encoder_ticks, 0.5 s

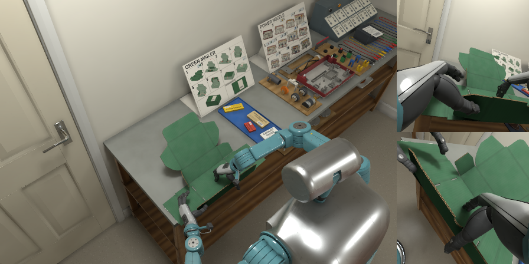R joints 77 21 -85 105 48 -84 68, 458 -18 30, -22 -6 -97, 94 26 -23, 96, tips 15 -10 124, 21 103 125, 3 105 124. L joints 10 54 -37 117 141 11 -34, 471 155 55, 33 -85 -41, -94 -25 -25, 80, tips 18 -1 125, 21 -96 125, 4 -96 125. Torso joints 271. Base. Camera -58 605 1336, 49 -42 -76, -66 -76 0
2919,2283,1086,3239,2589,1097,2817,96,15,-10,124,21,103,125,3,105,124,2161,2665,1629,3382,3653,2176,1661,80,18,-1,125,21,-96,125,4,-96,125,271,0,0,2048

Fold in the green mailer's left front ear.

2911,2277,1084,3206,2620,1105,2792,96,15,-10,124,22,104,125,5,113,125,2541,2651,1329,3244,3680,2048,1597,81,14,-1,125,21,-97,125,4,-97,125,271,0,0,2048
